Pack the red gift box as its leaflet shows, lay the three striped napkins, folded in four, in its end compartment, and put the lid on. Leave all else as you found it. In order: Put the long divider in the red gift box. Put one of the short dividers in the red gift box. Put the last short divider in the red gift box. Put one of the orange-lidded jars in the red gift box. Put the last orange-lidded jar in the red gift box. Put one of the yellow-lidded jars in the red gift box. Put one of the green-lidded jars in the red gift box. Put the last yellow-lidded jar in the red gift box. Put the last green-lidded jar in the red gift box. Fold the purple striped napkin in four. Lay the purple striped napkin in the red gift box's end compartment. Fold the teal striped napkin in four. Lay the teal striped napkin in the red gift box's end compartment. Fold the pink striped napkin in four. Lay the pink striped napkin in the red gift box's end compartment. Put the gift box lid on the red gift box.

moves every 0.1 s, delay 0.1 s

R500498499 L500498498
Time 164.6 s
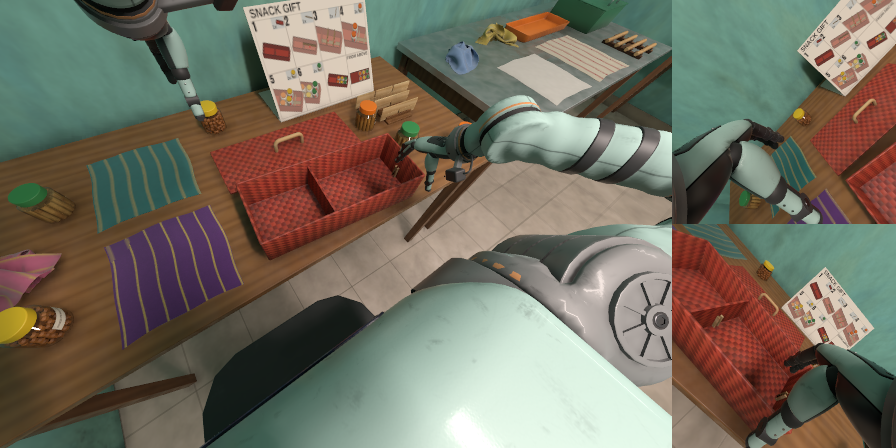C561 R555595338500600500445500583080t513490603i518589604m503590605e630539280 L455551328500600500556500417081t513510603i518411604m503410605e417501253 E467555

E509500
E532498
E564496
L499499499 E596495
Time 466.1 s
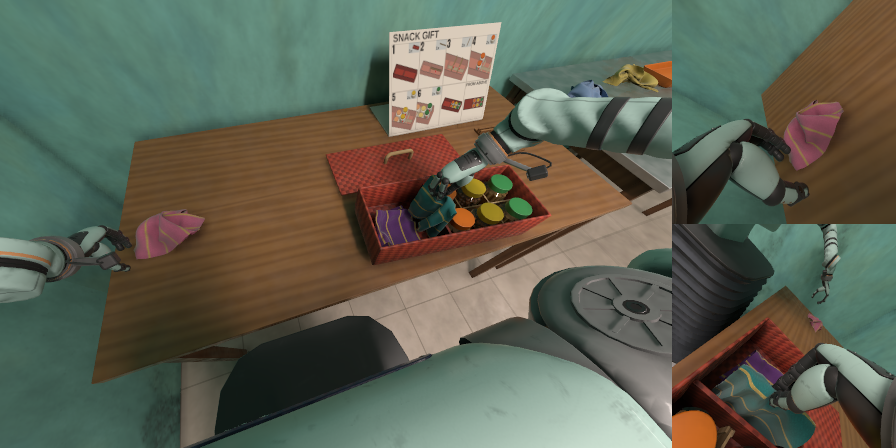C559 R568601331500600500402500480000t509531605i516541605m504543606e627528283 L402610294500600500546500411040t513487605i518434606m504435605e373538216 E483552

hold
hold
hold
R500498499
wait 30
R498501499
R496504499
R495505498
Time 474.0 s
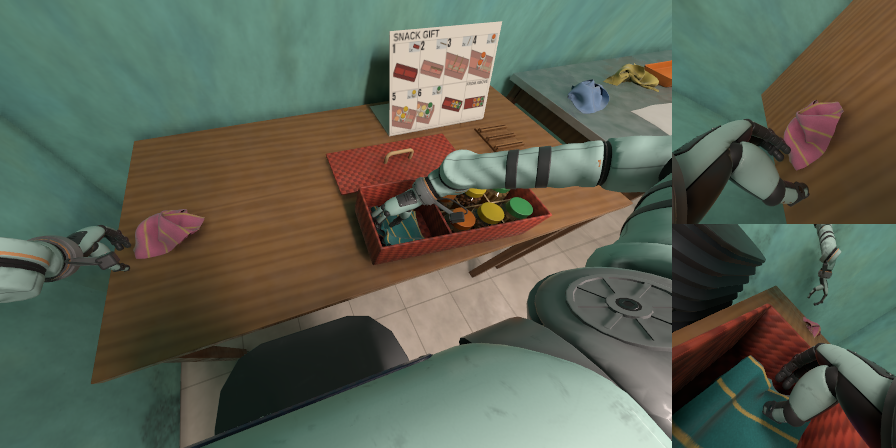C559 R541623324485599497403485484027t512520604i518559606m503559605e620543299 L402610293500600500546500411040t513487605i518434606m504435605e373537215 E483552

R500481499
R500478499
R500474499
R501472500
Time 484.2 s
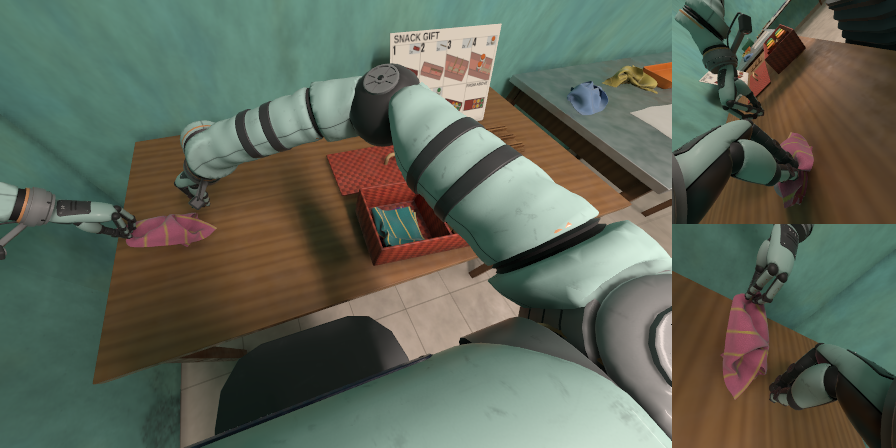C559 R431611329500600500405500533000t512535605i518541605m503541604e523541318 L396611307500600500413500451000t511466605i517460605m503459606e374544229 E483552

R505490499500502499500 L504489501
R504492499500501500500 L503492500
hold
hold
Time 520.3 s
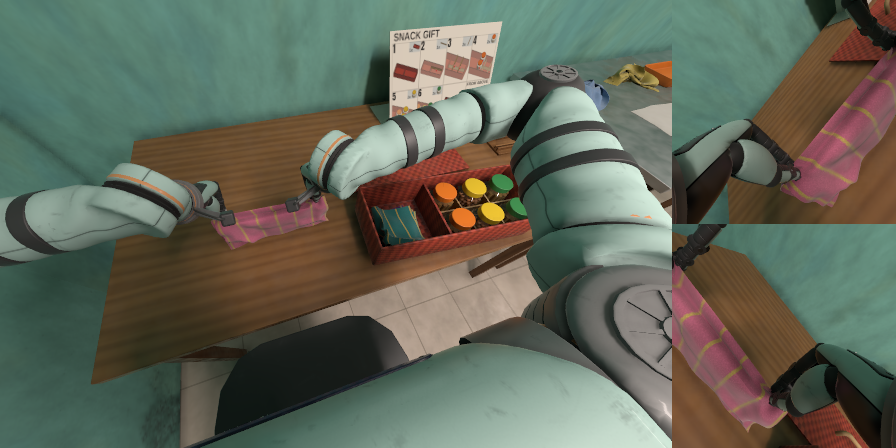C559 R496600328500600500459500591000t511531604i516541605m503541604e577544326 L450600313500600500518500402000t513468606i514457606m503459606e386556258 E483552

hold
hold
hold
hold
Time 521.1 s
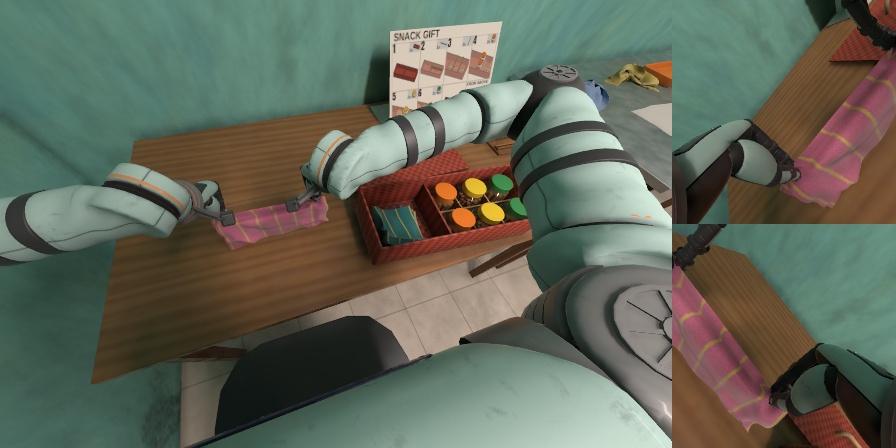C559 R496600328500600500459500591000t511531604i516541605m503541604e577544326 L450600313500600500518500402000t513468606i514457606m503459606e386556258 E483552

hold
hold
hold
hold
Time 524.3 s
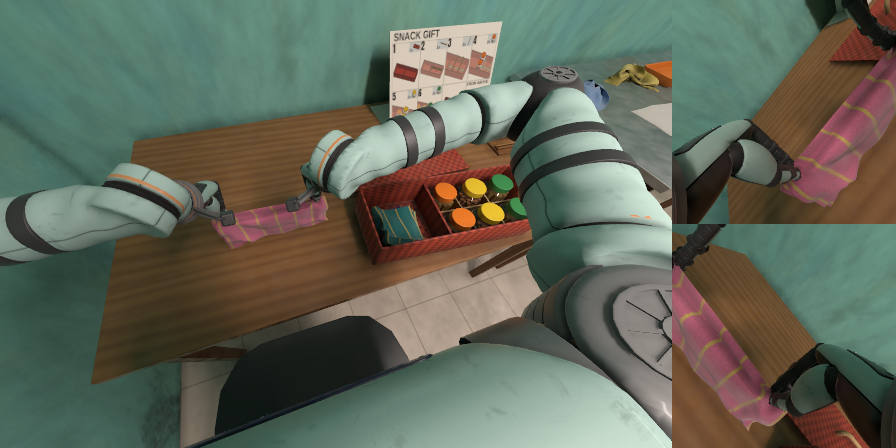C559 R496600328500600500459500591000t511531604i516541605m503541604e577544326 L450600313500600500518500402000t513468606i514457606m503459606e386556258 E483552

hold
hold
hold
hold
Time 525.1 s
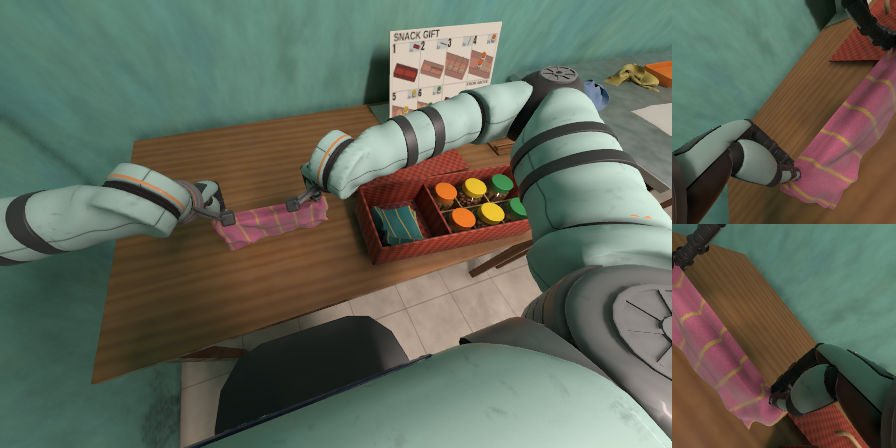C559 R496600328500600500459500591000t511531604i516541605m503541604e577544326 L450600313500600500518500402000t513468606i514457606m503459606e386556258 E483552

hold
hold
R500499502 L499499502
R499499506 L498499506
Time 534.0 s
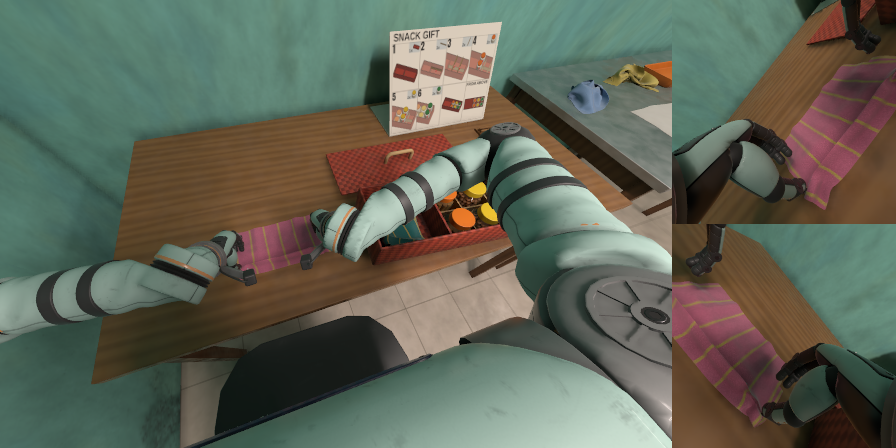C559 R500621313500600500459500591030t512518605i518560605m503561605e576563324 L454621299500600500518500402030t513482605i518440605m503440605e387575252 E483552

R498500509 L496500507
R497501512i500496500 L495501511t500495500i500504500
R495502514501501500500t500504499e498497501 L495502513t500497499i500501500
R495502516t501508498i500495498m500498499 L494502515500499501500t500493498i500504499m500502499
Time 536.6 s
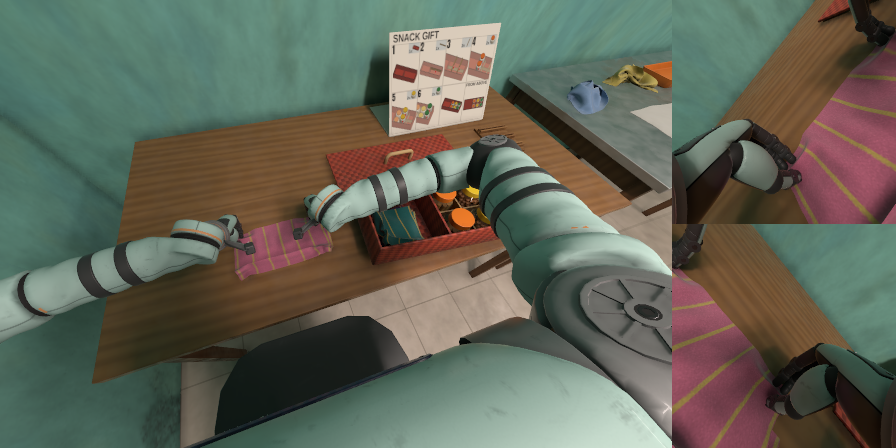C559 R494634334500600500460500592009t513528605i518550605m503550605e574568323 L446634317500600500520500402007t513471605i518452606m503451606e389578252 E483552

Rt500505500i500495500m500495500 Lt500495500i500507499m500506500
Rt500506500i500495500m500495500 Lt500494499i500507498m500506499
Rt500506500i500494500m500495500 L500501500t500493499m500507499
Rt500502500i500494499m500495500 Lt500494498i499504499m501502499
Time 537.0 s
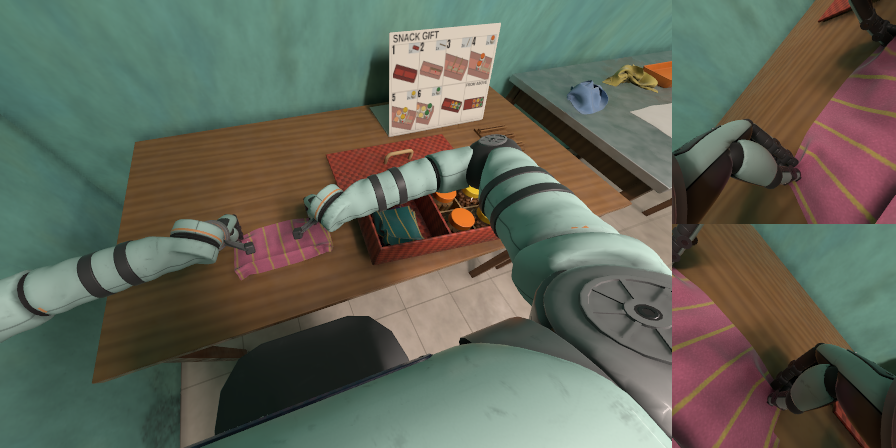C559 R494633334500600500460500592001t512531605i518545606m503544606e574568324 L446634317500600500520500402000t513469605i518457606m503457606e389578253 E483552

Rt500505499i500497499m500498500 Lt501488496i499507497m501503498
Rt501512496i499493497m501496498 Lt501483494i498511496m501505497
Rt501518494i498490496m501495497 Lt501482493i498511495
Rt502520493i498488495m501494497
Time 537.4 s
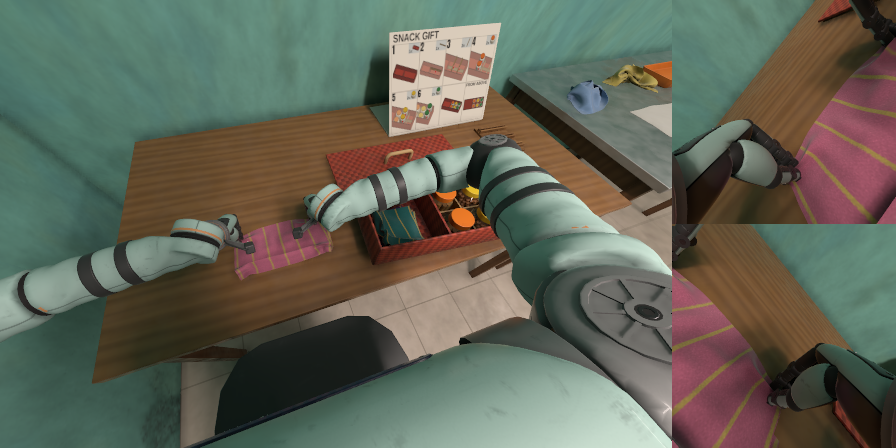C559 R494633334500600500460500592000t513531606i518544606m504542606e574568324 L446634317500600500520500402000t513469605i518458605m504459605e389578253 E483552

Rm500494497
hold
hold
hold
hold
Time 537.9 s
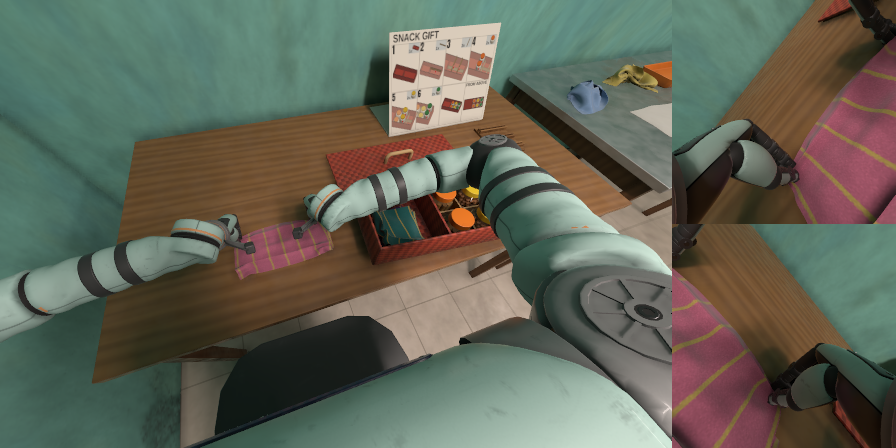C559 R494633334500600500460499592000t512532606i517544606m503542606e574568324 L446634317500600500520500402000t511468605i514458605m503459605e389578253 E483552

hold
R501499499 L500498499e499496503
R501496499e499495502 L500495499
R501493498 L500492499
R501489497 L500489498
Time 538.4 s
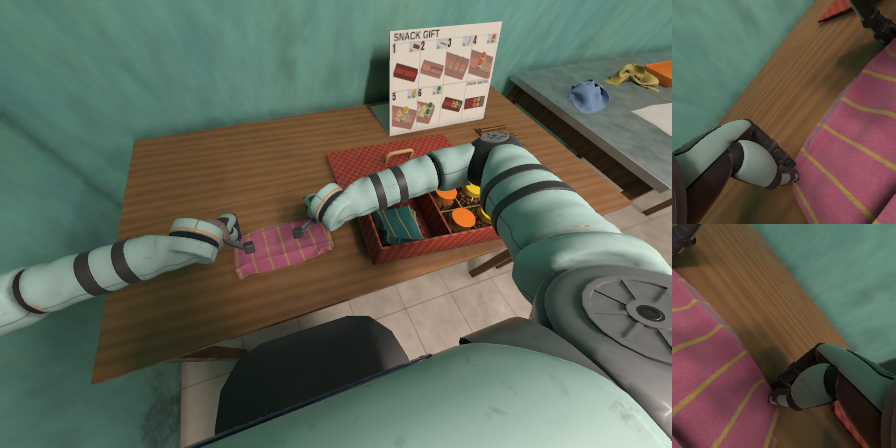C559 R494632333500600500460500592000t512532606i517544606m503542606e574567323 L446632316500600500520500402000t511468605i514457605m503459605e389577253 E483552

R501487496 L501487496
R501486496 L502486496
R502486495 L502486496
R502486495 L502486495
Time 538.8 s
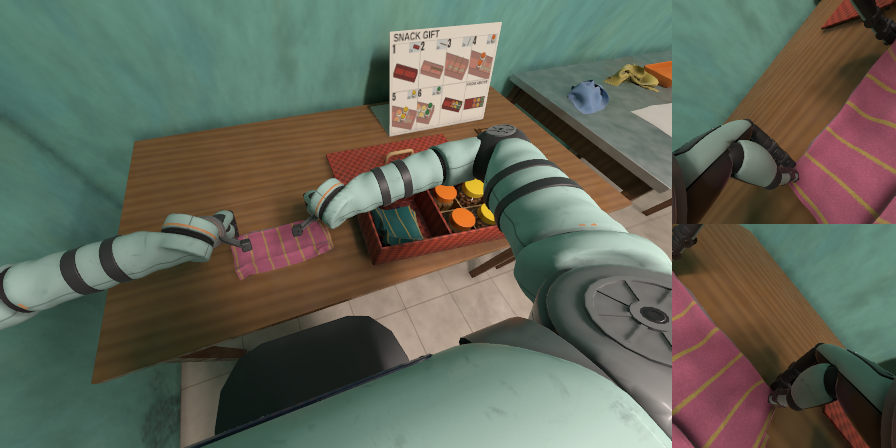C559 R494627332500600501460499592000t512532606i517544606m503542606e575564324 L446627315500600500520500402000t511468605i514457605m503459605e388574253 E483552

R502486494 L501486495
R502486494 L501486495
R502487493 L502487495
R502488493 L502488495
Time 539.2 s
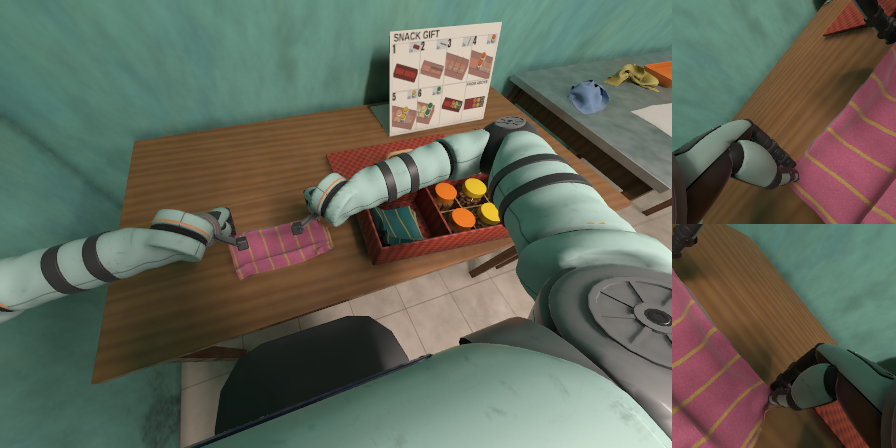C559 R495621330500600501460499592000t512532606i517544606m503542606e576561324 L447622313500600500520500402000t511468605i514457605m503459605e387572253 E483552

R502490495 L502490495
R501492496 L502491496
R501495497 L501494497
R501497498
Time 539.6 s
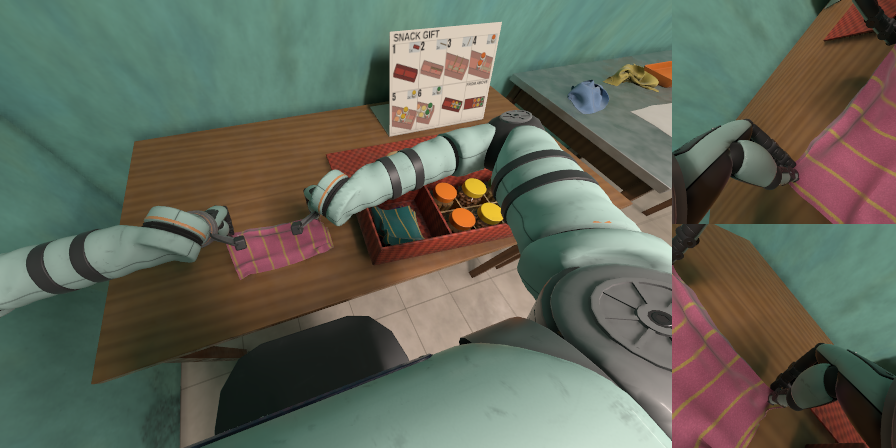C559 R496618328500600500460500592000t512532606i517544606m503542606e576559325 L448618312500600500520500402000t511468605i514457605m503459605e386569253 E483552

hold
hold
hold
R500494499501500500500 L500494499
R499489498502500500500 L500489499502500500500
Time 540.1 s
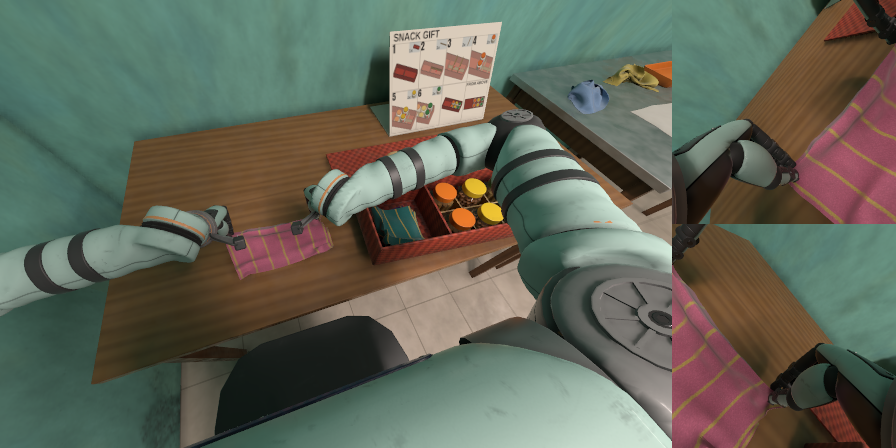C559 R496617328500600501460499592000t512532606i517544606m503542606e576558325 L447617312500600500520500402000t511468605i514457605m503459605e386569253 E483552

R499486497502500501500 L500486498503500501500
R499484498503500501500 L499484498503500501500
R499481498504500501500 L499481498503500501500
R499480497504500501500e497486502 L499480498504500501500
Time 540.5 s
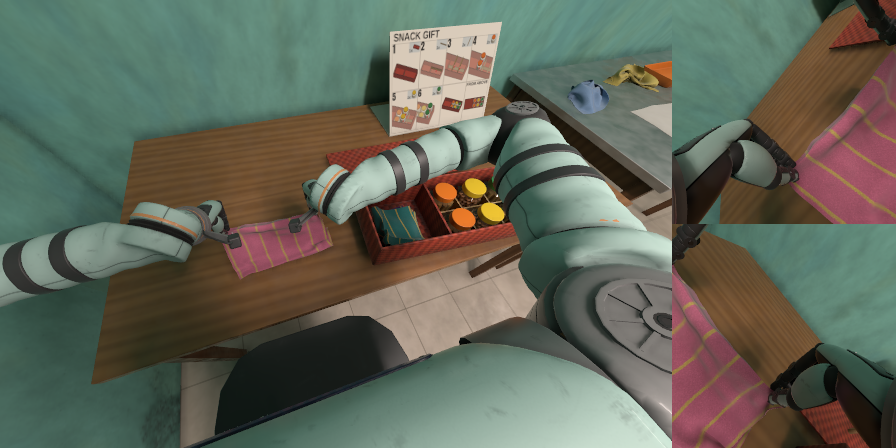C559 R495611327499600505460495592000t512532606i517544606m503542606e576555325 L447611311499600504520504402000t511468605i514457605m503459605e385567253 E483552

R498478497504500501500 L499478497504500501500
R498475497504500501500 L498475498504500502500
R498474498505500501500 L498474498505500502500
R497474499505500502500 L498473499506500502500
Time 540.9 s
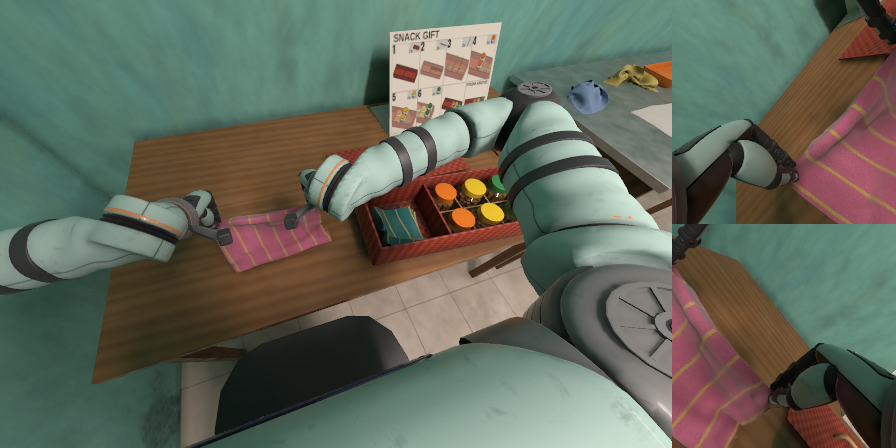C559 R494601327497599511460489591000t512532606i517544606m503542606e575549326 L446601311496599511520511403000t511468605i514457605m503459605e384562253 E483552

R496473501506500502500 L496474502506500502500
R495474504506500502500 L495474505506500502500
R494475507506500502500 L494475507506500502500
R493476509507500501500 L493476509506500502500
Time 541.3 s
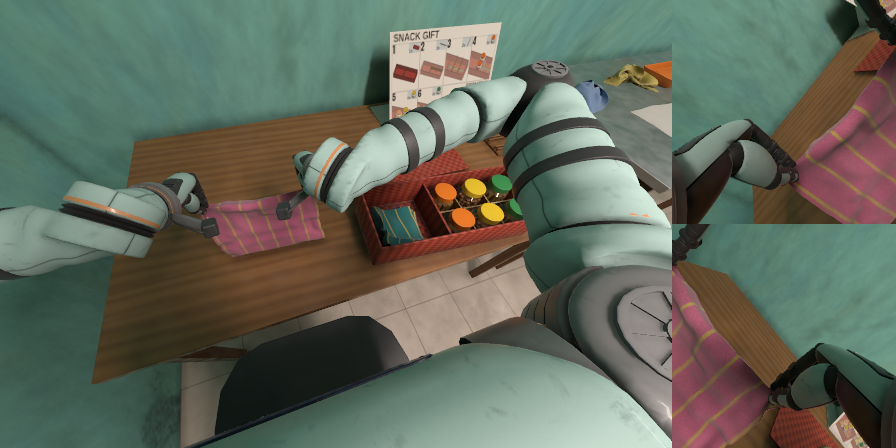C559 R492590328494598520461479590000t512532606i517544606m503542606e573543327 L444590313493598520519521404000t511468605i514457605m503459605e382556252 E483552

R493477510507500502500 L493477510506500502500
R493477510506500502500 L493477510507500502500
R493477510506500502500 L493477510507500502500
R492477510507500502500 L493477511507500502500
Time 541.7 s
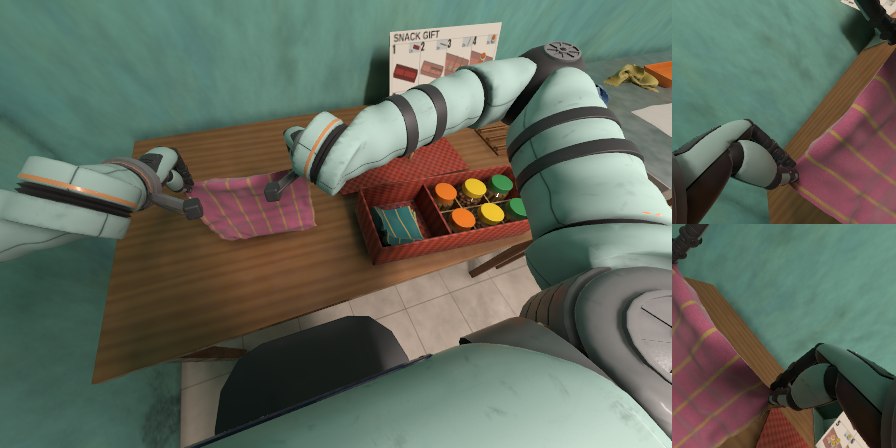C559 R488580334491595529461470587000t512532606i517544606m503542606e571538326 L440580318491595529519531407000t511468605i514457605m503459605e381551251 E483552

R492478512507500502500 L492478512507500502500
R492480513506500502500 L492480513506499502500e498492499
R492484516506500502500 L491483516506500502500
R491487519506500502500 L491487519506500502500
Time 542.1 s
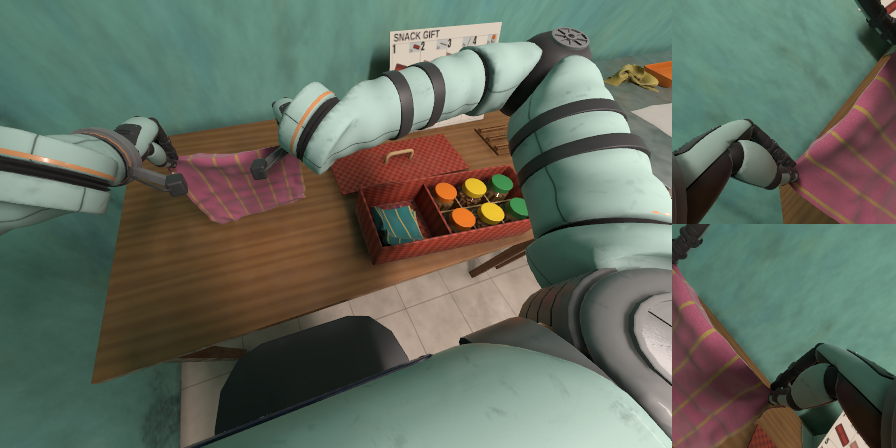C559 R484571340489592538462461584000t512532606i517544606m503542606e570535326 L436571325488592538518540410000t511468605i514457605m503459605e381547250 E483552

R490491521505500502500 L491492521505500502500
R491496522505500502500 L491496522504500501500
R492498523505499502500e496504500 L491497522504500501500
R492498523504499501500 L491497522505500501500
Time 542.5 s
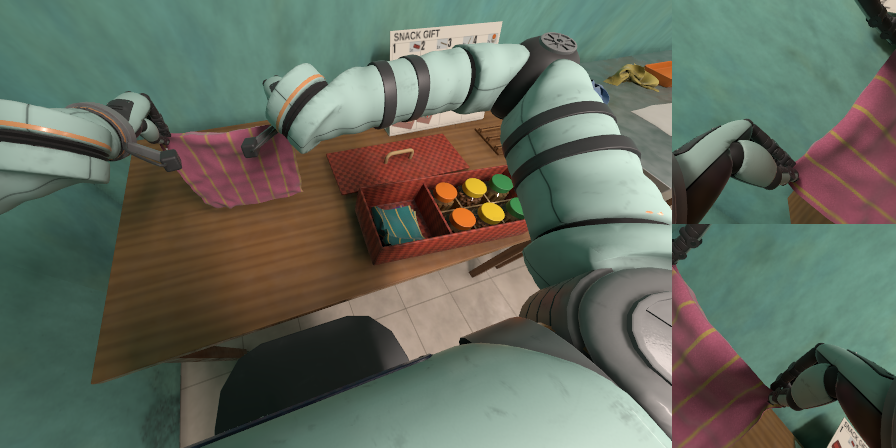C559 R479568350487588545463454581000t512532606i517544606m503542606e568536327 L431568335486589544517546413000t511468605i514458605m503459605e381548251 E483552

R491498522504500501500 L491498522505500501500
R491498522504500502500 L491499523504500501500
R491498523504500502500 L491498523504500501500
R491498523504500502500 L492498523504500502500
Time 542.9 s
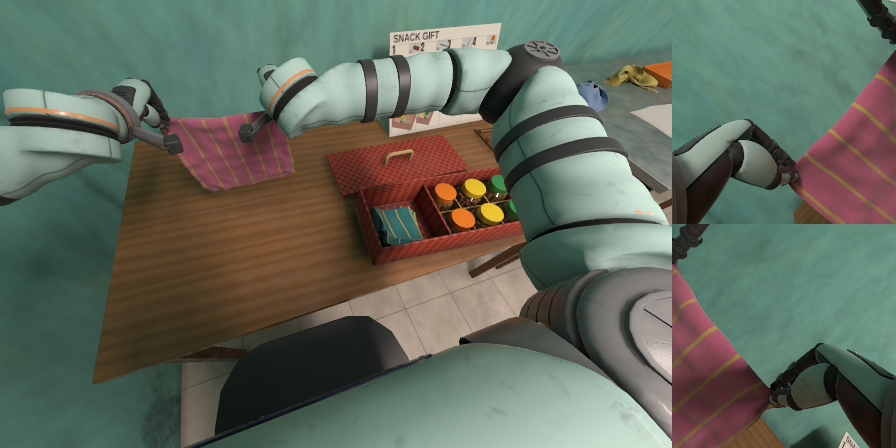C559 R475568361485586550464449578000t512532606i517544606m503542606e565538327 L426568346484586549516551416000t511468605i514458605m503459605e383551253 E483552

R492498523504500502500 L491498522504500502500
R492498522504499501500 L491497522504500501500
R491498521504499501500e490502501 L492497522504500501500
R492498521504500502500e489501501 L492497521504500501500e506501509
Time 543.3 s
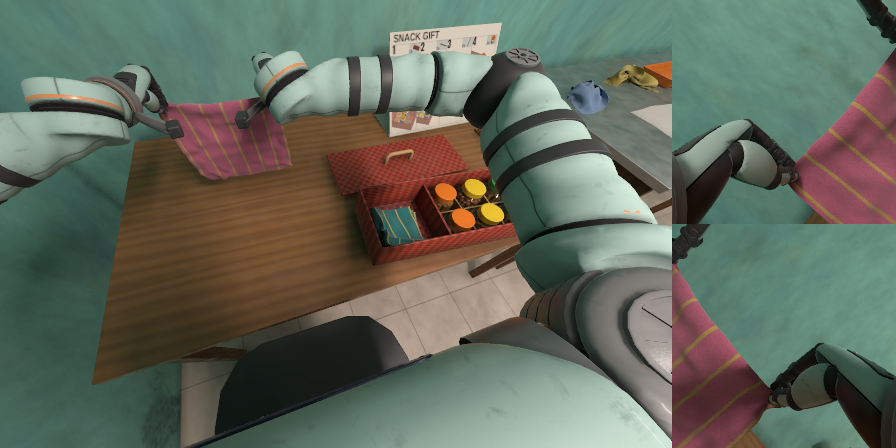C559 R470568372484582554465444575000t512532606i517544606m503542606e562540327 L422568357482583554515556419000t511468605i514458605m503459605e385553256 E483552

R492498520504500502500 L492498520504500501500
R493497518503500502500 L493497518504500501500
R494499515503500501500 L495498515504500501500
R495498514503500501500 L495497513503500501500
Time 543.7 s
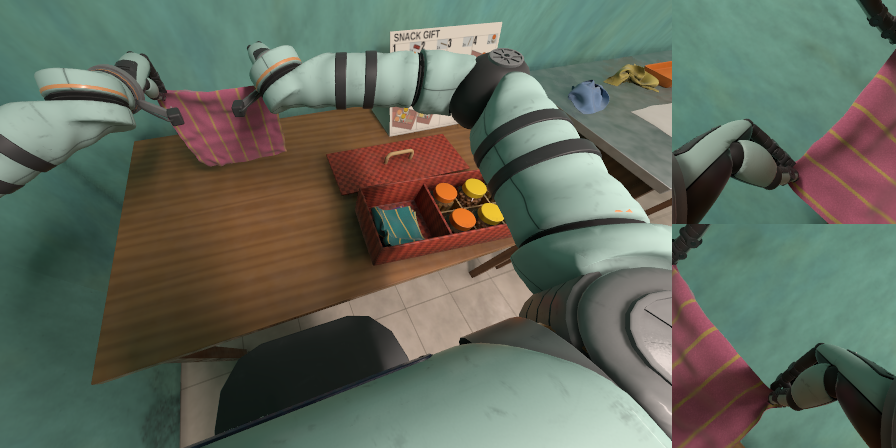C559 R467567381482580558466440572000t512532606i517544606m503542606e558541327 L418567366481579558514560422000t511468605i514458605m503459605e387554260 E483552

R496498512502500501500 L495498512502500501500
R497498510502500501500 L496498510502500501500
R497498508502500501500 L498498508502500500500
R498498505 L499498506
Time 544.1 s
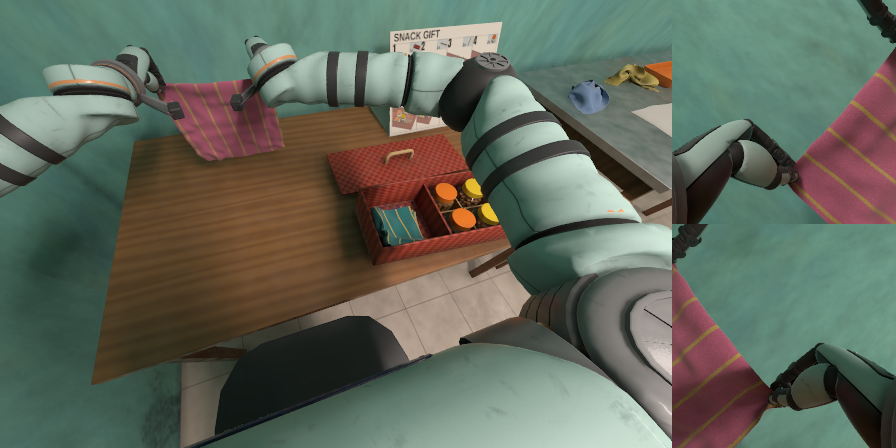C559 R464567387481578560467437570000t512532606i517544606m503542606e554542327 L416567371480577560514563423000t511468605i514458605m503459605e389554262 E483552

R499498502 L499498502501500500500
R501498500501500500500
L501498499
hold
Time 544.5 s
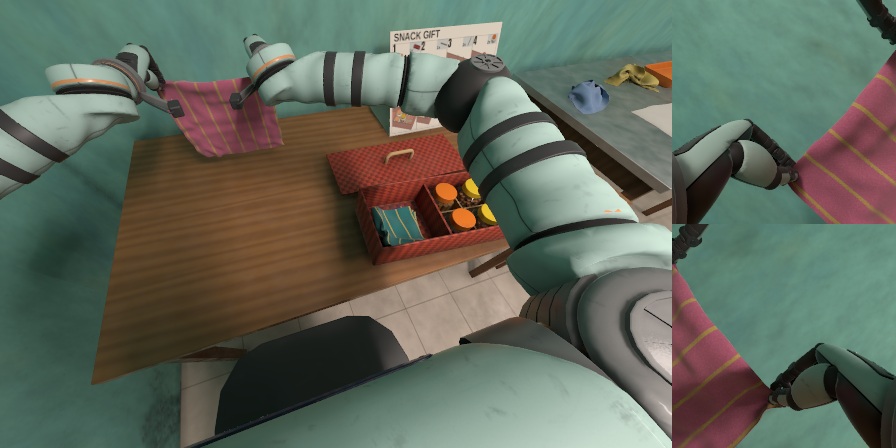C559 R463567388481577561467436570000t512532606i517544606m503542606e553542327 L415567373481577561514564424000t511468605i514458605m503459605e390555263 E483552

hold
hold
hold
hold
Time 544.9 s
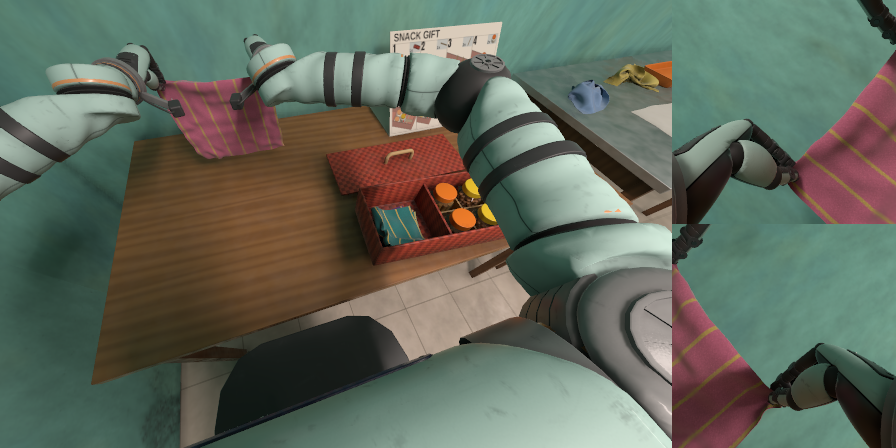C559 R464567388481577561467436570000t512532606i517544606m503542606e553542327 L415567373481577561514564424000t511468605i514458605m503459605e390555263 E483552

hold
hold
hold
hold
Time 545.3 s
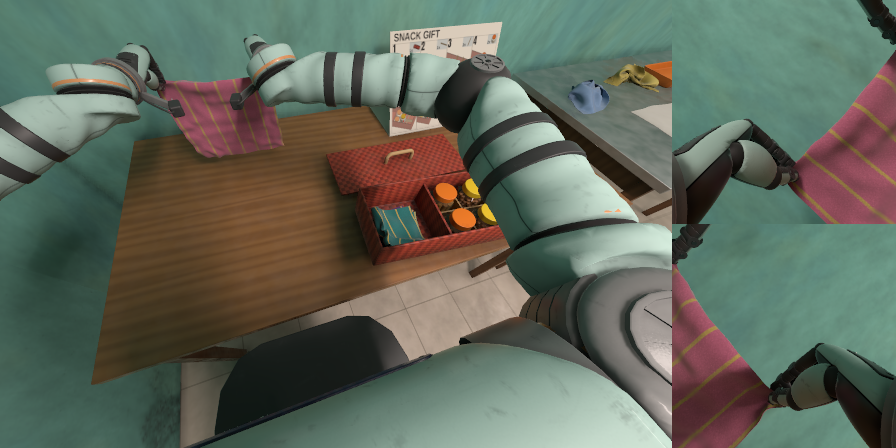C559 R464567388481577561467436570000t512532606i517544606m503542606e553542327 L415567373481577561514564424000t511468605i514458605m503459605e390555263 E483552

hold
hold
hold
hold
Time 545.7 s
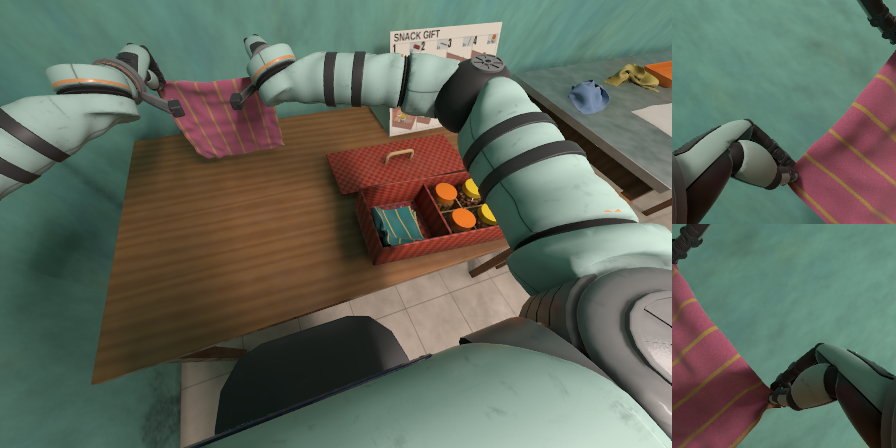C559 R464567388481577561467436570000t512532606i517544606m503542606e553542327 L415567373481577561514564424000t511468605i514458605m503459605e390555263 E483552

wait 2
R501499499
R502502497 L502502497
R502506495501500501500 L502506495501500501500
R503509494502500501500e501506500 L503508493502501501500
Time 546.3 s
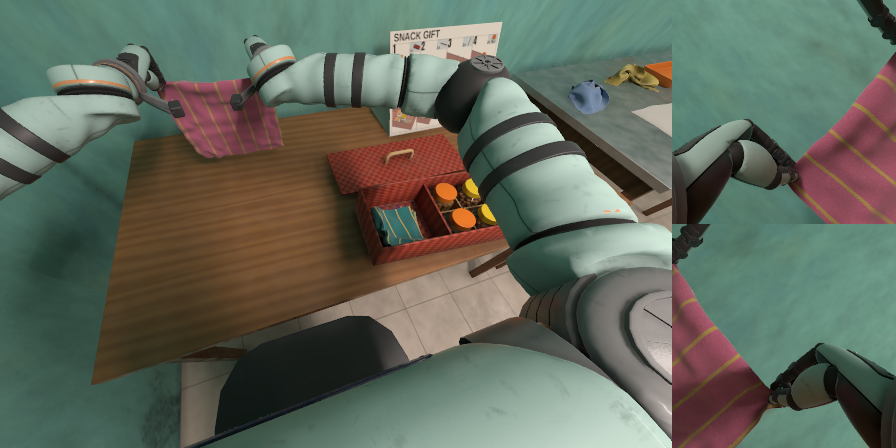C559 R464568388481577561467436570000t512532606i517544606m503542606e553543327 L415568372481577561514564424000t511468605i514458605m503459605e390555263 E483552

R503511493502500501500e502506500 L503510492502500501500
R503511491502500501500 L503512491503500501500
R504513490503500501500 L504514491
R504515489503500501500 L504514489502500501500e498510494
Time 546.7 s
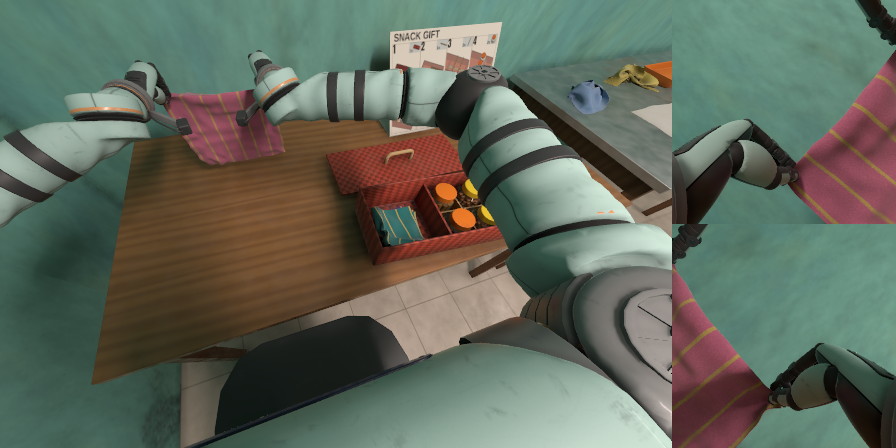C559 R465573385480575564468434567000t512533606i517544606m503542606e555546327 L416573370480574564512567426000t511468605i514458605m503459605e389560260 E483552

R505516487502500501500 L505515487503500501500e497511492
R505516485502500501500 L505515486503500501500
R505515485502500501500 L505514485502500501500
R505513484502499501500 L506514484
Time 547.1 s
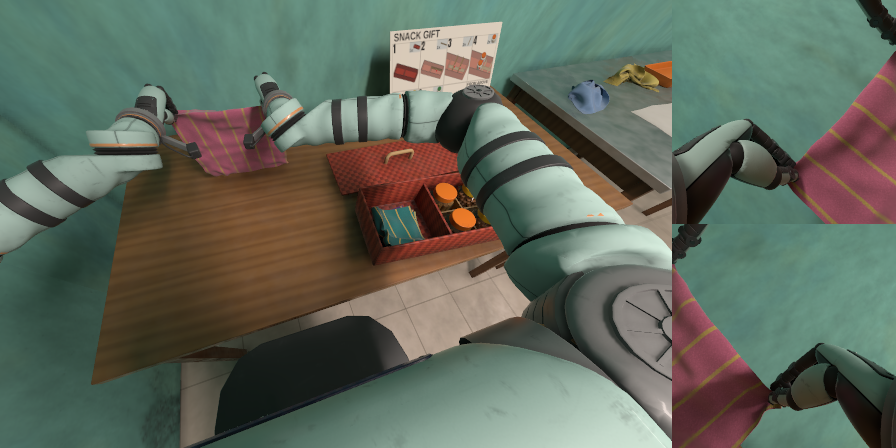C559 R466580380479572566469431565000t512533606i517544606m503542606e557552327 L418580364479571567511570429000t511468605i514458605m503459605e387565257 E483552

R506512484 L506513484502500500500
R506513484502500500500e503511498 L506512484
R505513483e502511498 L505512483501500501500
R505513483501500501500e502512498 L505512483502500501500
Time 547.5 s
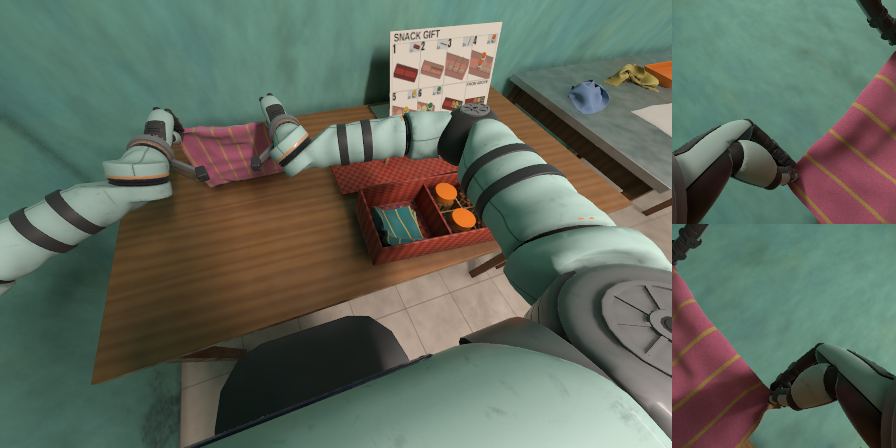C559 R468587373478570568469429563000t512533606i517544606m503542606e560558326 L420587358478570568511571431000t511468605i514458605m503459605e386571252 E483552

R506513483502500501500e503513498 L505513484
R506512484 L506513484501500500500
R506513484501500500500 L506512484502500501500
R505512483502500501500 L506512483
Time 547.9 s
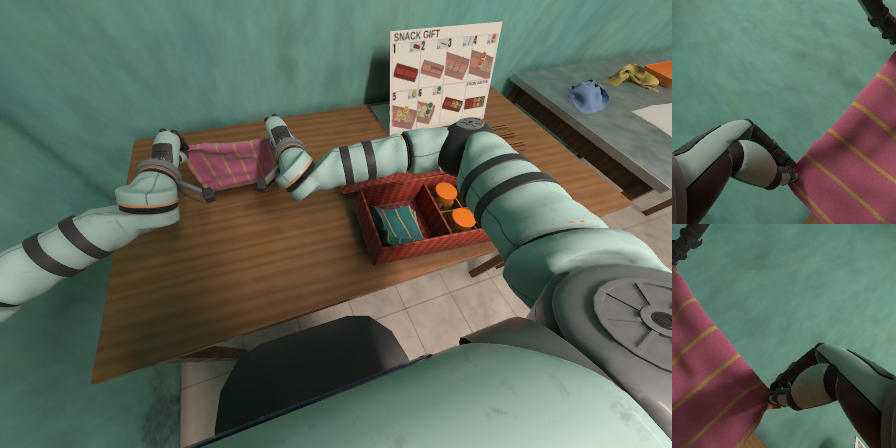C559 R471593366477568570469427561000t512533606i517544606m503542606e562564325 L422593351478568570511573432000t511468605i514458605m503459605e386576247 E483552

R505512483 L506513483501500500500e500508490
R506513484501501500500 L505512484502500501500
R506513483502501500500 L505512484
R505512483 L506513483501500500500
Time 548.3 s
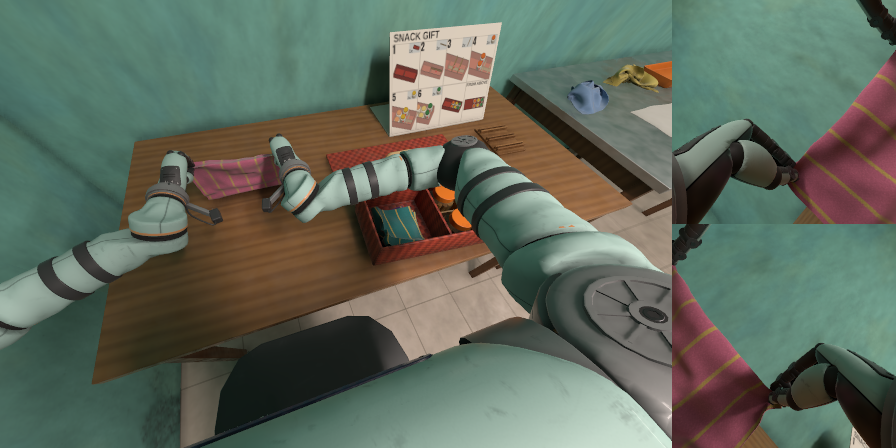C559 R473599359477566571470426560000t512533606i517544606m503542606e563571323 L424599344477566572510575434000t511468605i514458605m503459605e386581242 E483552

R505512483501500501500e502511497 L506512483501500500500
R506512483 L506511483
R506511483501500500500 L506511483501500501500
R506510483 L506510483e501506490
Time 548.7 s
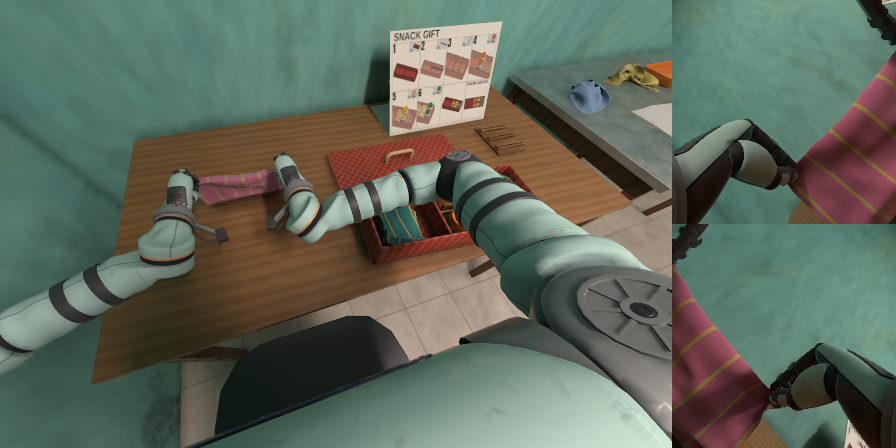C559 R475605352477565572471424558000t512533606i517544606m503542606e564577321 L427605336477565572509575435000t511468605i514458605m503459605e386586237 E483552

R506511482 L506511483e501505491
R506510482 L506510482e501506490
R506511482 L506510482e501507489
R506510482 L506511482e502507489
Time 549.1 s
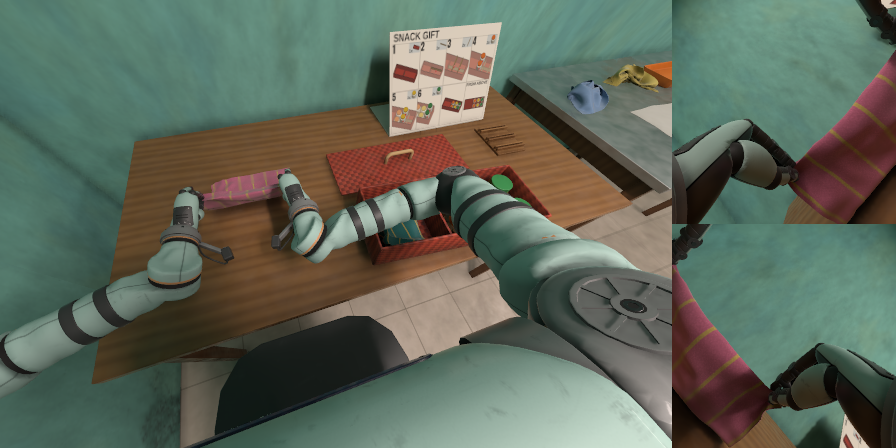C559 R478610344477564573471424558000t512533606i517544606m503542606e565583318 L429610329477564573509576436000t511468605i514458605m503459605e387589232 E483552

R506510482 L506510482e502507489
R506510482 L506509482e502507489
R506510482 L506510482e502507489
R506510483 L506510483e502506490
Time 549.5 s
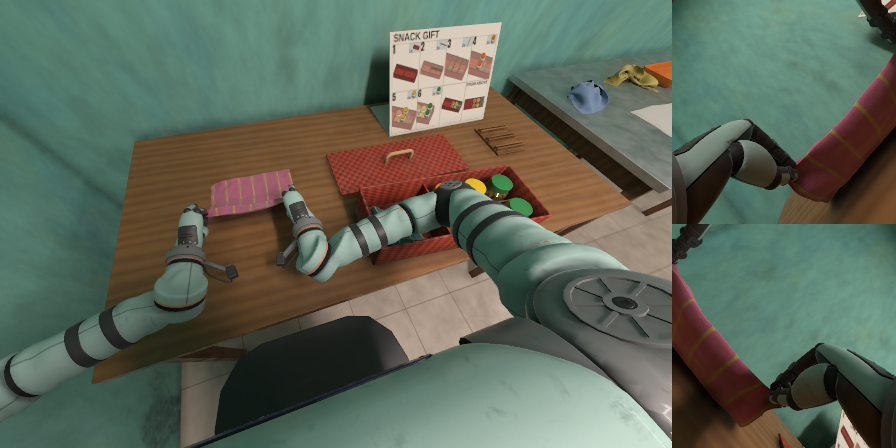C559 R480616336477564573471424558000t512533606i517544606m503542606e566589315 L432615321477564573509576436000t511468605i514458605m503459605e387592226 E483552

R506509484 L506509484e502506491
R505508485 L505508485e502505491
R501499499500500500500 L501499499e500500501
L499494506
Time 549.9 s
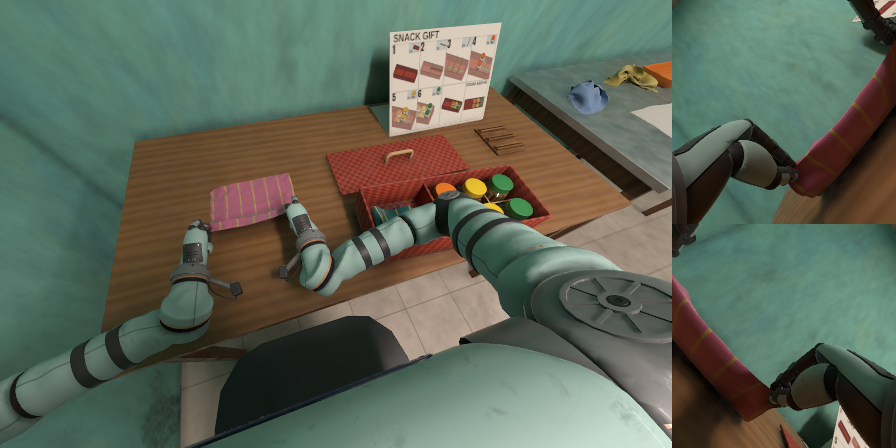C559 R482618332476564573471423557000t512533606i517544606m503542606e567592313 L434620314477564573509576436000t511468605i514458605m503459605e388595222 E483552

R501499500
hold
hold
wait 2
Re494490507
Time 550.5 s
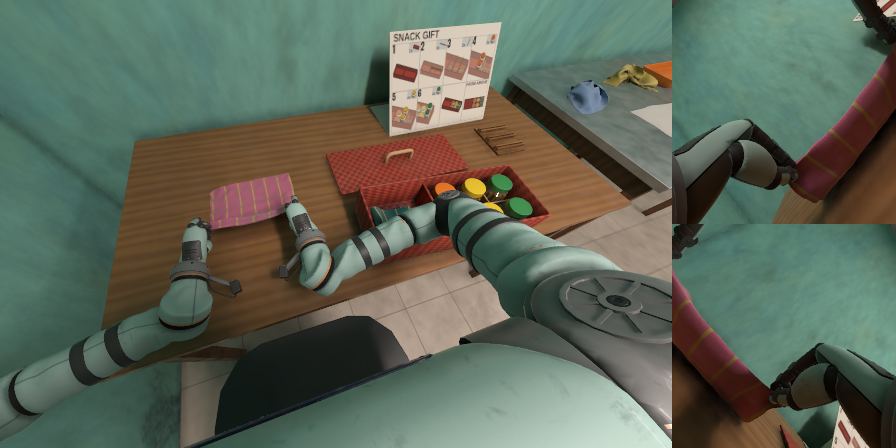C559 R482618332476564573471423557000t512533606i517544606m503542606e567592313 L433619316477564573509576436000t511468605i514458605m503459605e388594223 E483552

Re485476517
Re479467520
R500498499e475465518
Re472465515
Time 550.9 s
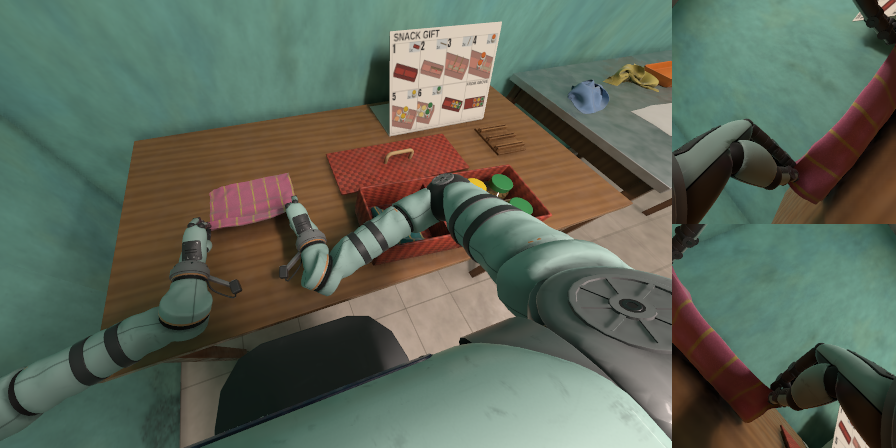C559 R482618331476564573471423557000t512533606i517544606m503542606e562583318 L433619315477564573509576436000t511468605i514458605m503459605e388594223 E483552

Re471466512
Re475472508
hold
hold
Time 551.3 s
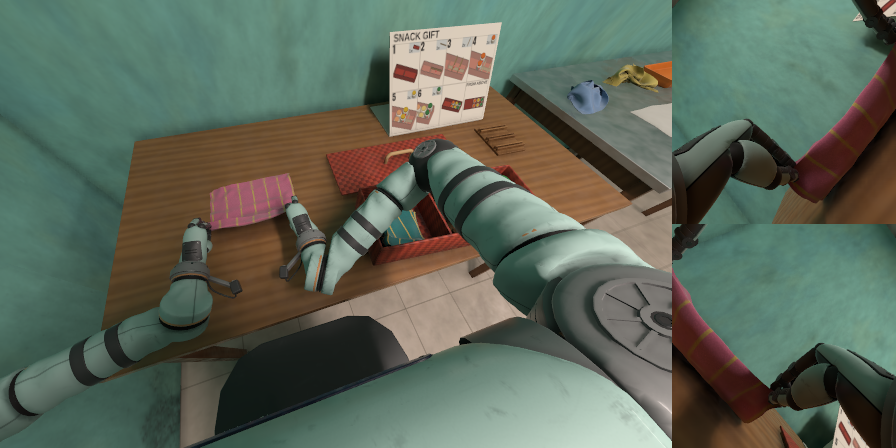C559 R482618332476563573471423557000t512533605i517544606m503542606e550569323 L434619315477564573509576436000t511468605i514458605m503459605e388594223 E483552

hold
hold
hold
hold
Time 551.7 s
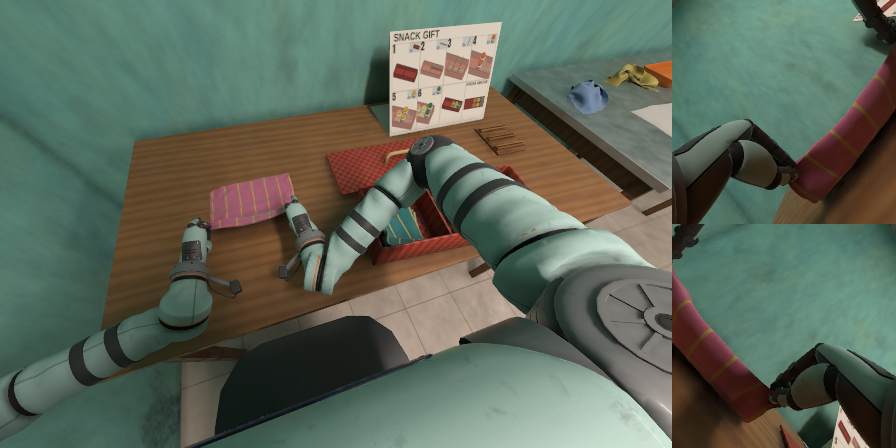C559 R482618331476564573471423557000t512533605i517544606m503542606e550569323 L434619315477564573509576436000t511468605i514458605m503459605e388594223 E483552

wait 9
R501499497500499499500 L501499498
R501499495500498498500 L501499496
R501500494499498498500e501500500 L501499494499500500500
R501500493499498497500e503502500 L501500493
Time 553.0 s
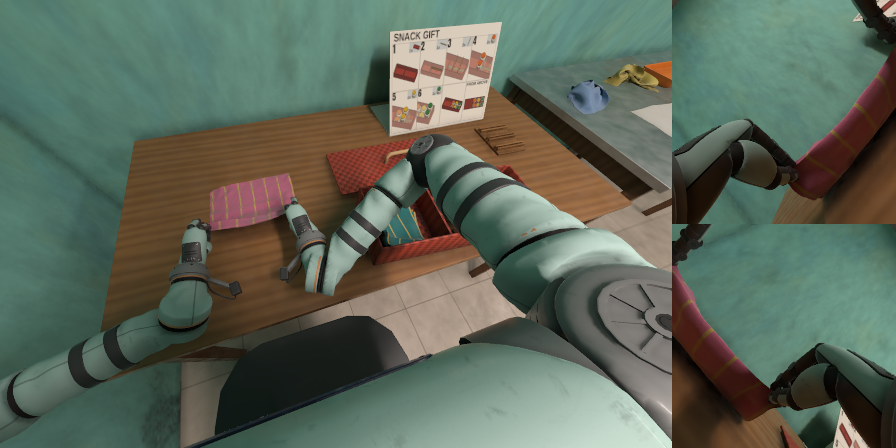C559 R482618330476565573469424557000t512533605i517544606m503542606e549569323 L434619314477565573509576435000t511468605i514458605m503459605e388594222 E483552

R501500493499497496500e502501500 L500500492499500499500
R501500493499497496500e501500500 L500500492499500499500
R501500492499497496500e501500500 L501500493499500500500
R501501492499497496500e501500500 L501500493498500500500
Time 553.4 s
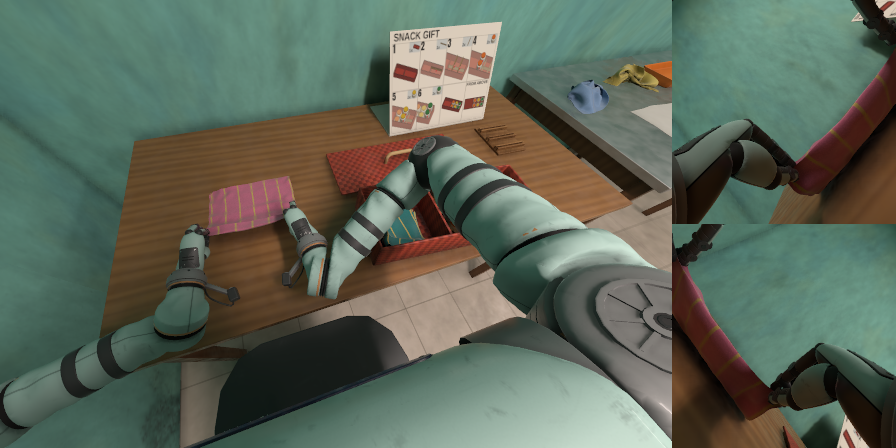C559 R482619327477567571462427557000t512533605i517544606m503542606e551569323 L433620311477566572510575434000t511468605i514458605m503459605e387593220 E483552

R501501492499497497500e501501500 L501500492
R501500493500497497500e501501500 L501500493499500499500
R501500494500498497500e502501499 L501499494
R501500495499498498500e502501499 L501499495
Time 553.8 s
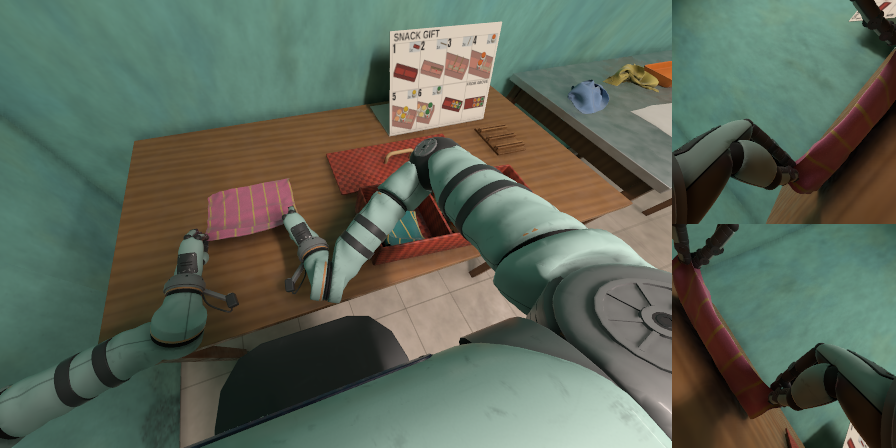C559 R482620324478569569455430556000t512533605i517544606m503542606e551570323 L434620308478568570510573433000t511468605i514458605m503459605e387593218 E483552

hold
hold
R500498499 L500498500
hold
